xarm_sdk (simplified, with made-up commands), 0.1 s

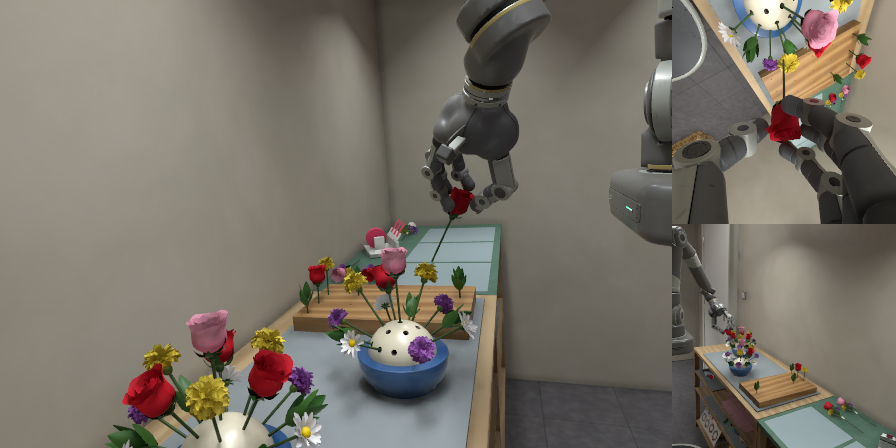R 393 68 338, 25 -58 -78, 84 -27 47, 35, tips 0 -30 175, 30 6 177, 0 29 178, -30 5 177. Base. Camera 321 837 426, 35 -92 -16, -94 -34 -9
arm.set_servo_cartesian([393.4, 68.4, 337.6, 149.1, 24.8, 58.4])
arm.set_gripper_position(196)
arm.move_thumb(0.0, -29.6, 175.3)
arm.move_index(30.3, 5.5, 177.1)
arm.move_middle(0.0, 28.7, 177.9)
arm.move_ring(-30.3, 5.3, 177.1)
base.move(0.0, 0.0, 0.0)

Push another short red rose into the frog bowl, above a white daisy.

arm.set_servo_cartesian([395.7, 94.2, 284.5, 147.5, 23.1, 57.7])
arm.set_gripper_position(114)
arm.move_thumb(0.0, -20.5, 173.1)
arm.move_index(30.3, 1.3, 175.3)
arm.move_middle(0.0, 20.6, 175.4)
arm.move_ring(-30.3, 1.9, 175.8)
